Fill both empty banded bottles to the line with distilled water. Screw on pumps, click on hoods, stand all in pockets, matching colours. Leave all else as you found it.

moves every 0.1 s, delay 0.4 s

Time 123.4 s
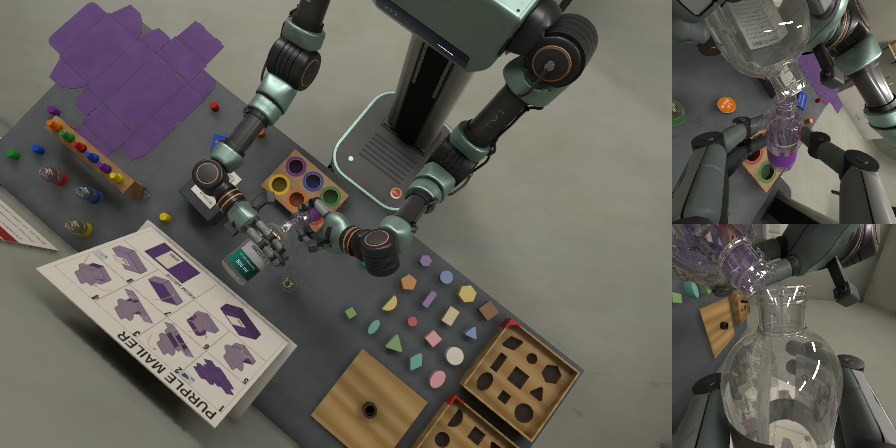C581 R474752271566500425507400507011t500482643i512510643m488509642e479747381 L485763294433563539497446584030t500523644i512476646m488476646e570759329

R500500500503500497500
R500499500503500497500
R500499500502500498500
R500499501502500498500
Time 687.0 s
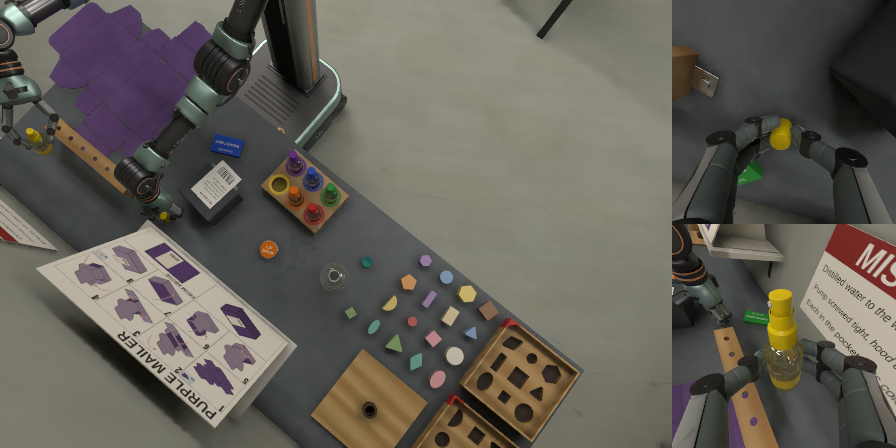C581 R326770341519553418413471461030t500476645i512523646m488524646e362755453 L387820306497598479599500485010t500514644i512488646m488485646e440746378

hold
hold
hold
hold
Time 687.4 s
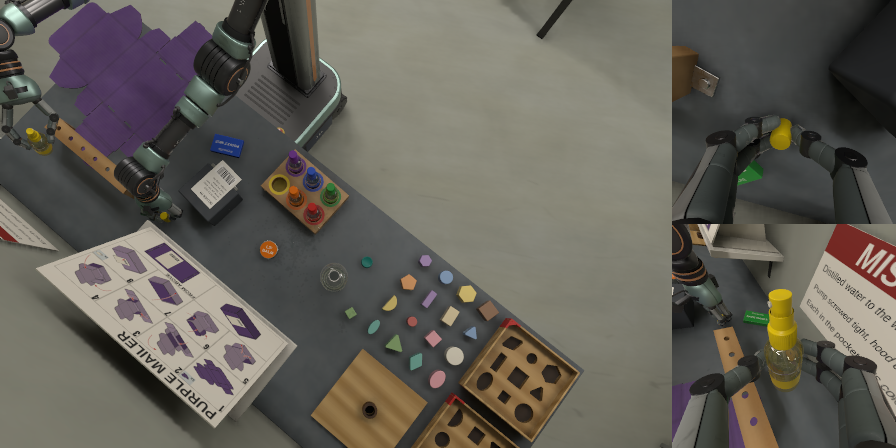C581 R326770341519553418413471461030t500476645i512523646m488524646e362755453 L387820306497598479599500485010t500514644i512488646m488485646e440746378

hold
hold
hold
hold
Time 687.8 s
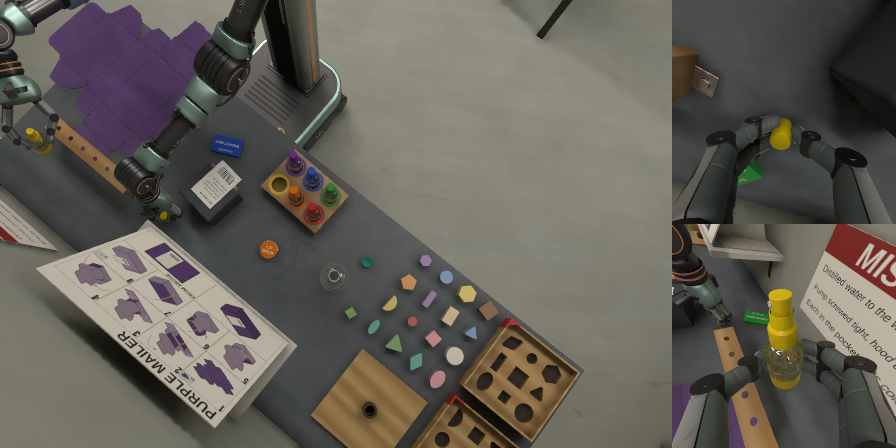C581 R326770341519553418413471461030t500476645i512523646m488524646e362755453 L387820306497598479599500485010t500514644i512488646m488485646e440746378

hold
hold
hold
R501498500501499501500 L501492501
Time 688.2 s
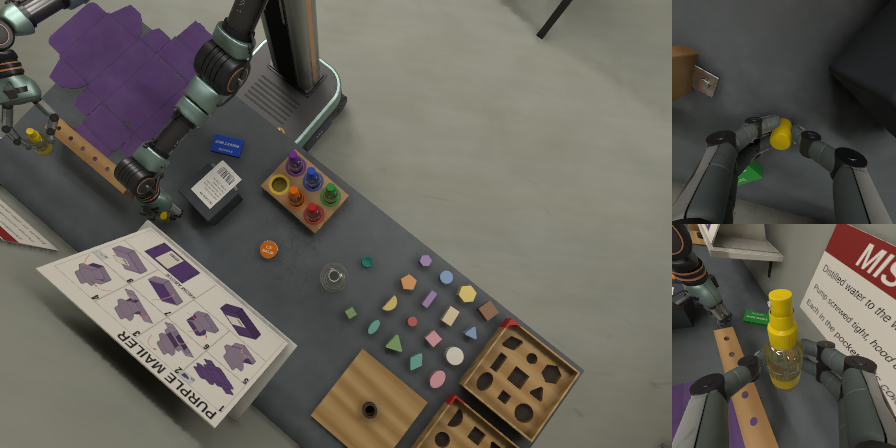C581 R326770341519553418413471461030t500476645i512523646m488524646e362755453 L387820306497598479599500485010t500514644i512488646m488485646e440746378

R502498499503498501500 L500484501
R503498498507497502500 L499471502500501500500
R504498497511495503500 L497463503500504501500
R504496496512494504500 L492464506501509502500
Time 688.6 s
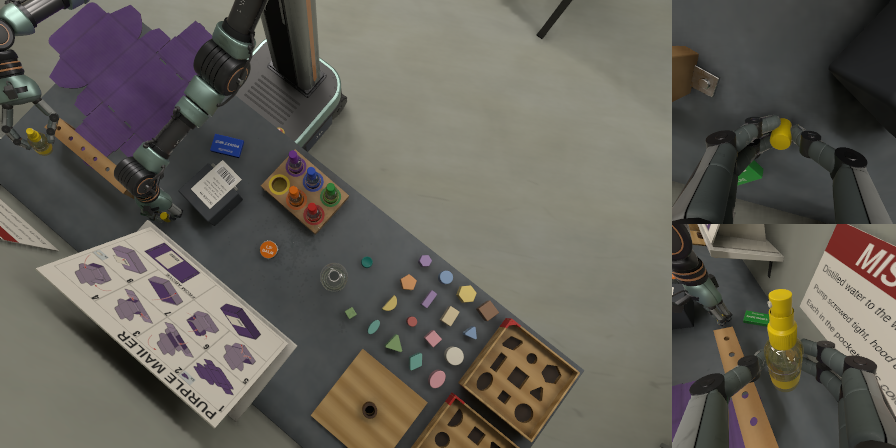C581 R326770341519554418413471461030t500476645i512523646m488524646e362755452 L387819306497598479599500485010t500514644i512488646m488485646e440746378

R505497496512494504500 L486469508501515504500
R504498498509496503500 L484474510501518505500
R503498500505498502500 L484475510501519505500
R501498501502499501500 L485475511501519505500i500521490m500526486
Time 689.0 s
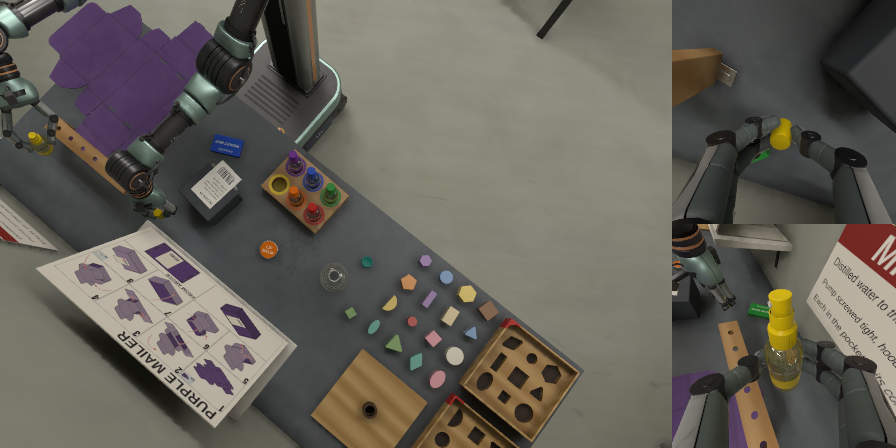C581 R328770340521565427417473452030t500476645i512523646m488524646e360750446 L385807307494598480598502479010t500514644i512488646m488485646e441748380

L485474511500519506500
L485476511500518506500
L486476511500518505500
L486475511500519506500
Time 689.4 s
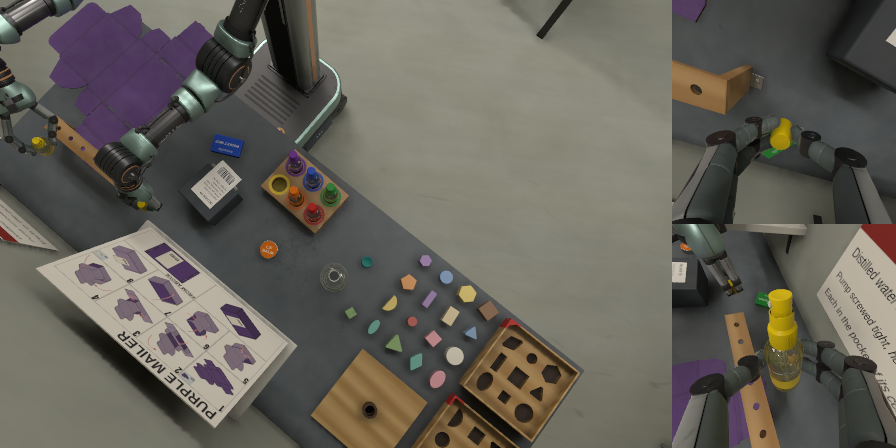C581 R329770339522572434420475446030t500476645i512523646m488524646e360746442 L378796310482597484589509454010t500514644i512488646m488485646e440748380

L486475511500519506500
L487475511500518506500
L486474512500518506500
L487476513500518506500
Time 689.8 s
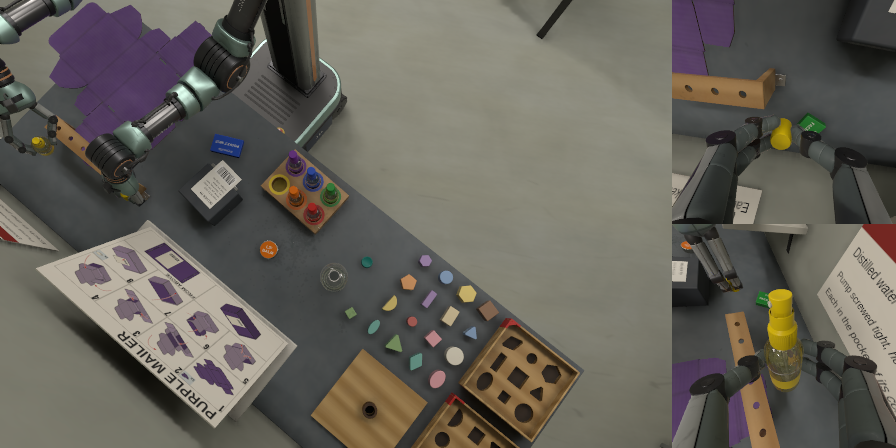C581 R328770339522572434420475446030t500476645i512523646m488524646e360746442 L372787315471595490572515433010t500514645i512488646m488486646e439747380

L487475513499519507500
L488475513499519507500
L488476513499518507500
L487475513499518507500
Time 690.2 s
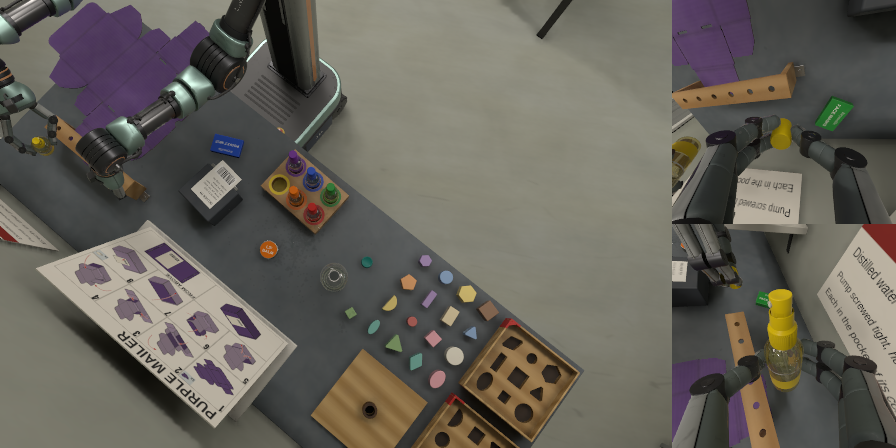C581 R328770339522572434420475446030t500476645i512523646m488524646e360746442 L366777319462592499551520416010t500514645i512488646m488486646e437745379

L487474513499518507500
L488475513499518507500
L488475514498518507500
L489475514498518507500
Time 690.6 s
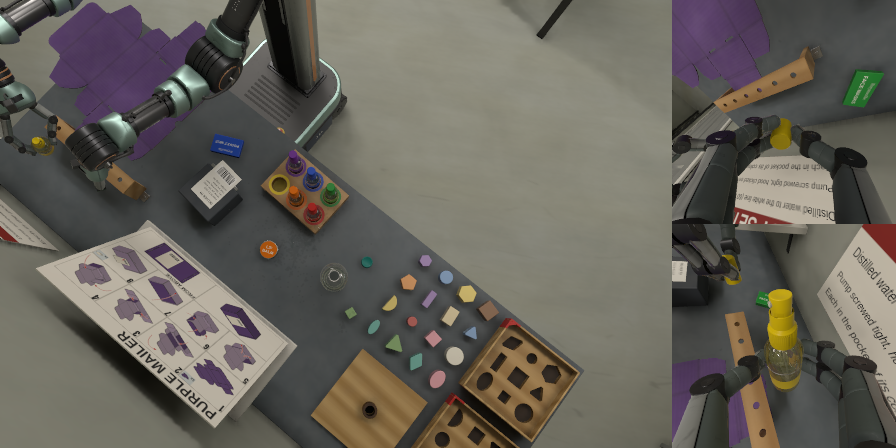C581 R328770339522572434420475446030t500476645i512523646m488524646e360746442 L360767324454588508525522406010t500514645i512488646m488486646e436742377

L489475514498518508500
L490476514499517508500
L491479513499515507500
L493483510499511505500
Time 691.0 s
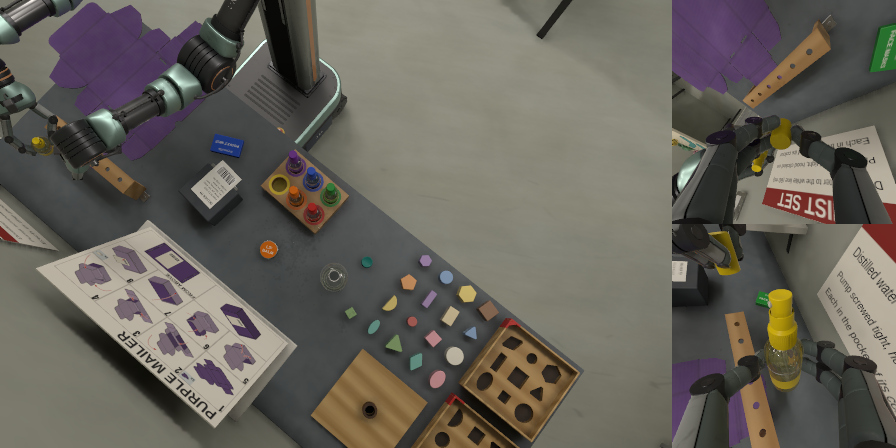C581 R328770339522572434420475446030t500476645i512523646m488524646e360746442 L354757329449584519498521402010t500514645i512488646m488486646e433738375

L496490507499507503500
L499495504
hold
hold
